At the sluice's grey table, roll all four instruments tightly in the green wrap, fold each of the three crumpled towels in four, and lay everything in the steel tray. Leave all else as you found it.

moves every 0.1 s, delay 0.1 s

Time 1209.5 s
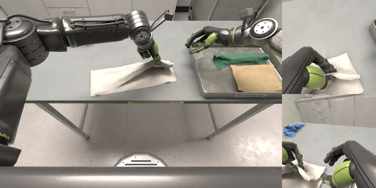C558 R553596364427567485480500598025t515527625i523567626m506567625r490540566l479539560e624559278 L520609361546586479521467408000t515461625i525448626m508449625r490457556l478458551e434551315 E500558

R499499486 L499499486 B513500500
R499499484 L499498485 B514500500
R499498484 L499498484 B515500500
R499499484 L499499484 B516500500
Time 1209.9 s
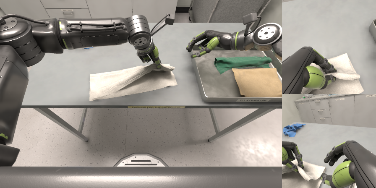C558 R553596358427567485480500598025t515527625i523567626m506567625r490540566l479539560e627558273 L520609355546586479521467408000t515461625i525448626m508449625r490457556l478458551e431551315 E500558

R499499484 L499500484 B516500500
R499499484 L499500484e498496500 B515500500
R499499484 L499499484 B514500500
R499498485 L499498485 B513500500
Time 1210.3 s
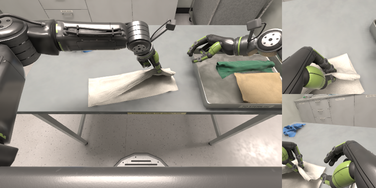C558 R553596351427567485480500598025t515527625i523567626m506567625r490540566l479539560e630557267 L520609348546586479521467408000t515461625i525448626m508449625r490457556l478458551e430550314 E500558

R499498487 L499499486 B512500500
R499499489 L499499489 B511500500
R499499491 L499499491 B509500500
R499499493 L499499493 B507500500
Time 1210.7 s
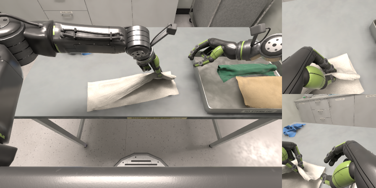C558 R553596346427567485480500598025t515527625i523567626m506567625r490540566l479539560e631557263 L520609343546586479521467408000t515461625i525448626m508449625r490457556l478458551e429549314 E500558

R499498494 L499499494 B505500500
L499498496
hold
hold
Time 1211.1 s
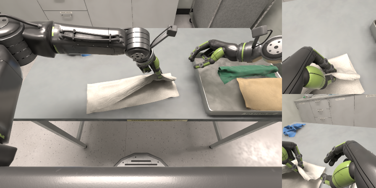C558 R553596344427567485479500598025t515527625i523567626m506567625r490540566l479539560e632556262 L520609341546586479521466408000t515461625i525448626m508449625r490457556l478458551e428549315 E500558

hold
hold
L499499500499500501500
L499498501497501501500
